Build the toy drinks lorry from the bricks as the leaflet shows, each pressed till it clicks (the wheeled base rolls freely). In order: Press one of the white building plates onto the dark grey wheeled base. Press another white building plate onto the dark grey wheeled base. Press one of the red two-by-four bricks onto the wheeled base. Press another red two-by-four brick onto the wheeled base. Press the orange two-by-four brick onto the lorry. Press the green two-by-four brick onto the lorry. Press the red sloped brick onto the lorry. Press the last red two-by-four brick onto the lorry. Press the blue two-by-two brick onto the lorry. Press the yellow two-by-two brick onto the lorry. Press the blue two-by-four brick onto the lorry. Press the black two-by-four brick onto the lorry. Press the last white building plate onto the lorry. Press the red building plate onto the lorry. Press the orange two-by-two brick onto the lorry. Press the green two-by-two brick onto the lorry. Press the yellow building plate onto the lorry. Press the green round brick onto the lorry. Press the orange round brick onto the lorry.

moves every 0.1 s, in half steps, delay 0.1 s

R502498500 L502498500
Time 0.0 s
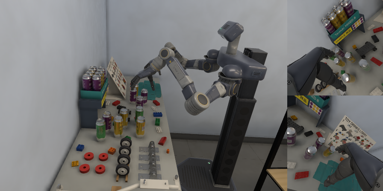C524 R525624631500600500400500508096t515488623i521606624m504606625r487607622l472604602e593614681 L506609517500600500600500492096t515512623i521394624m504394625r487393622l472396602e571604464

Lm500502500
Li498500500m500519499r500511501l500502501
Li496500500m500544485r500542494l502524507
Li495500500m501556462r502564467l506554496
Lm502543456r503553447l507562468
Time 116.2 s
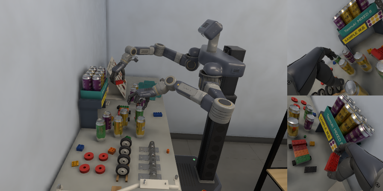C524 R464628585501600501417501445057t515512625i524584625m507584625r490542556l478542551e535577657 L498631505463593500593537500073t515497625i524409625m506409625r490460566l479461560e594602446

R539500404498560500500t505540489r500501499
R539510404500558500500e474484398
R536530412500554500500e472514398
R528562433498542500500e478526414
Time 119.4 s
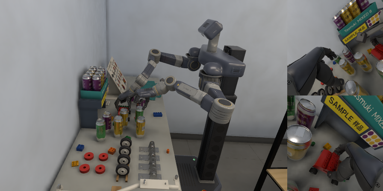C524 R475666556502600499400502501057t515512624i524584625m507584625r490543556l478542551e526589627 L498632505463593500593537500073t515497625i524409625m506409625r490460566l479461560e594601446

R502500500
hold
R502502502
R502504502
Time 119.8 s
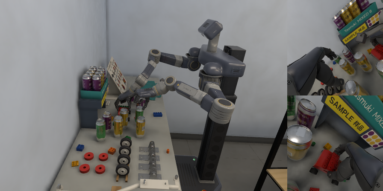C524 R475666555502600499400502501057t515512624i524584625m507584625r490543556l478542551e526589627 L498632505463593500593537500073t515497625i524409625m506409625r490460566l479461560e594601446

hold
R502498502
R502494504
hold
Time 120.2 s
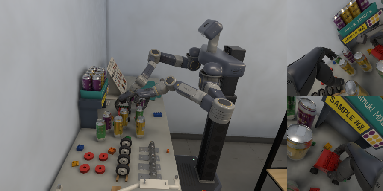C524 R475666555502600499400502501057t515512624i524584625m507584625r490543556l478542551e525589627 L498632505463593500593537500073t515497625i524409625m506409625r490460566l479461560e594601446

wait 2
R502500502
hold
R502502502
R502504502
R502506502
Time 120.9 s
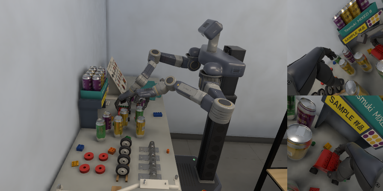C524 R475667556502600499400502501057t515512624i524584625m507584625r490543556l478542551e525590627 L498632505463593500593537500073t515497625i524409625m506409625r490460566l479461560e594601446

R502504502
R502506504
R502510504502500500500
R503514506
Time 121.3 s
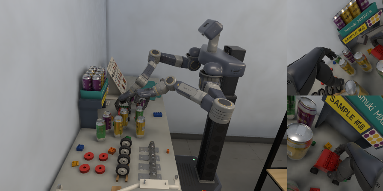C524 R475667556501600499400501501057t515512624i524584625m507584625r490543556l478542551e525590627 L498631505463593500593537500073t515497625i524409625m506409625r490460566l479461560e594601446

R505518508e500502496
R505522510
R507526507502500498500
R507530509
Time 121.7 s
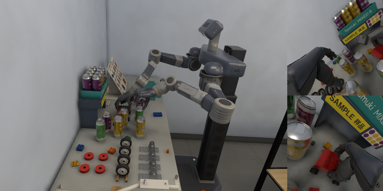C524 R475668556500600500400501501057t515512624i524584625m507584625r490543556l478542551e525590627 L498631505463593500593537500073t515497625i524409625m506409625r490460566l479461560e593601446

R507530507
R509530509
R509530507504500496500
hold
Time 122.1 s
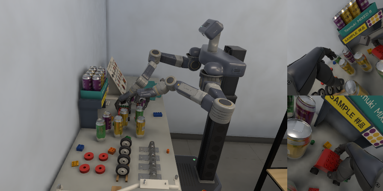C524 R475669557500600500400500501057t515511624i524584625m507584624r490543556l478542551e525590627 L498631505463593500593537500073t515497625i524409625m506409625r490460566l479461560e593602446

R508530503502500496500
hold
hold
hold
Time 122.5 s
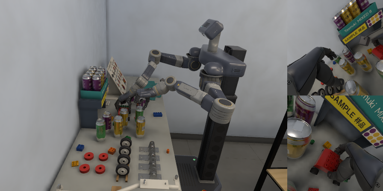C524 R475669557500600501400500501057t515511624i524583625m507583624r490543556l478542551e525590627 L498631505463593500593537500073t515497625i524409625m506409625r490460566l479461560e593602446

R505514506502500498500
R501504506
R500502504
R500502504500500500500
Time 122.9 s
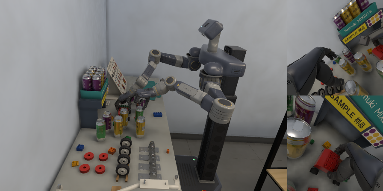C524 R475669557501600502400501501057t515511624i524583625m507583624r490543556l478542551e525590627 L498632505463593500593537500073t515497625i524409625m506409625r490460566l479461560e593602446

hold
hold
hold
hold
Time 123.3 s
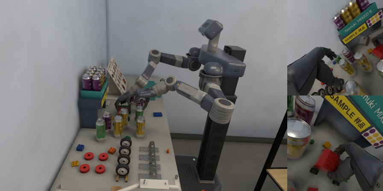C524 R475669557501600501400501501057t515511624i524583625m507583624r490543556l478542551e525590627 L498631505463593500593537500073t515497625i524409625m506409625r490460566l479461560e594601446

R500506504t502531494i499485499m499486498
Rt500511500i500495500m500495500
R500502504t500499500i500501500m500501500
R500498504t500498500i500502500m500502500
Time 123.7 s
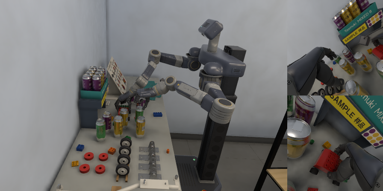C524 R475668557501600501400501501059t515509624i524583625m507584625r490543556l478542551e525590627 L498631505463593500593537500073t515497625i524409625m506409625r490460566l479461560e593601446

R500496502t500498500i500504500m500503500
R500494502t500497500i500505500m500504500
R502494502t500491499i500508500m500508500r500498504l501498502
R502492502t500493500i500504500m500505501r500499504l500499503
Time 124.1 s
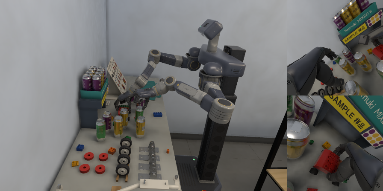C524 R475668558501600502400501501069t515504624i524589625m507588625r490542556l478541552e525590627 L498631505463593500593537500073t515497625i524409625m506409625r490460566l479461560e594601446

R502484502t500497500m500502501r500498507l501498506
R502474502t500501500e502484500
R502468502t500503500r500500504l500500503e502482500
R504470502r500500502l500500502e502484500
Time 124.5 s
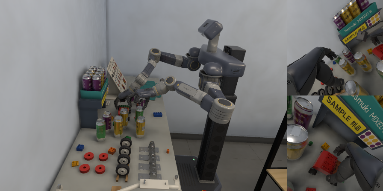C524 R475663557501600502400501501074t515502624i524591625m507591626r490541563l479539557e526587628 L498632505463593500593537500073t515497625i524409625m506409625r490460566l479461560e594601446

R502480502r500500502l500500502
hold
Rr500500502
hold
R502498502
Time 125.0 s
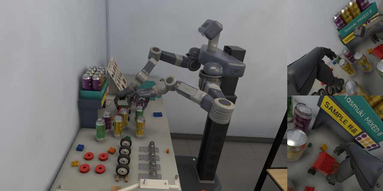C524 R475661557501600502400501501073t515502624i524591625m507591626r490541566l478539559e526585628 L498631505463593500593537500073t515497625i524409625m506409625r490460566l479461560e594601446

hold
R502482504
R503452506
R508426525500500504500e511456529
R520416558501500508500e520442560
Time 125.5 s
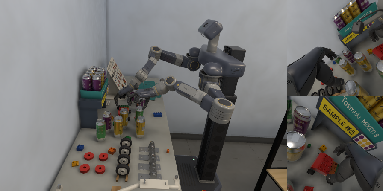C524 R475654558501600501400500501073t515502624i524591625m507591626r490541566l478539559e527580631 L498632505463593500593537500073t515497625i524409625m506409625r490460566l479461560e594601446

R526424588499500510500e530440588
R532442607499498512500e536468609
R535458615499498514500e543492620
R533468619500500516500e552514624
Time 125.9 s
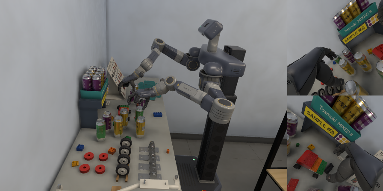C524 R480639578491600501400491501073t515502624i524591625m507591626r490541566l478539559e536572654 L498631505463593500593537500073t515497625i524409625m506409625r490460566l479461560e594601446

R535474619500500516500e560542625
R535480619499498514500e572566626
R535484621499498514500e589572618
R536486623500500516500e610554606
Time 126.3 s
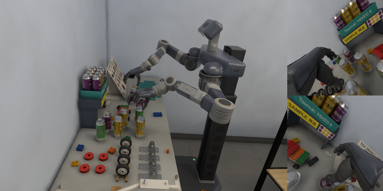C524 R487633604479598501402479500073t515502624i524591625m507591626r490541566l478539559e552583682 L498631505463593500593537500073t515497625i524409625m506409625r490460566l479461560e594601446

R536490623500500516500e631532592
R536492623501500516500e646526577
R532494609501500514500e640524555
R526498586499500512500e615520531
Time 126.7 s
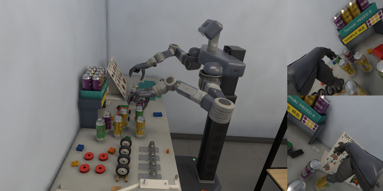C524 R494631631467594501406467499073t515502624i524591625m507591626r490541566l478539559e582590698 L498631506463593500593537500073t515497625i524409625m506409625r490460566l479461560e594601446

R517500557
R508500523500500502500
R502500504
hold
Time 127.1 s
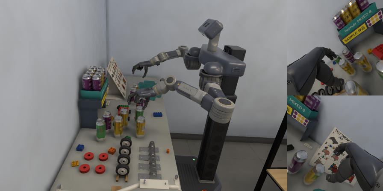C524 R497631640463593500407463499073t515502624i524591625m507591626r490541566l478539559e593591700 L498631506463593500593537500073t515497625i524409625m506409625r490460566l479461560e593601446

hold
hold
hold
hold
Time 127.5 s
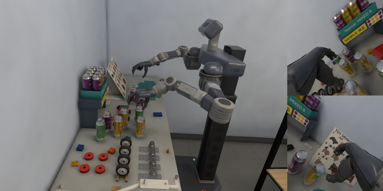C524 R497631640463593500407463499073t515502624i524591625m507591626r490541566l478539559e593591700 L498631506463593500593537500073t515497625i524409625m506409625r490460566l479461560e594601446

R502500500
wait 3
B500501499
B498506495
B496513490
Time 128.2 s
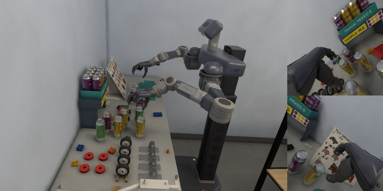C524 R497631641463593500407463500073t515502624i524591625m507591626r490541566l478539559e594591700 L498631506463593500593537500073t515497625i524409625m506409625r490460566l479461560e593601445

B494519485
L505500493500500502500 B492525480
B491532475
L502500498 B489538470
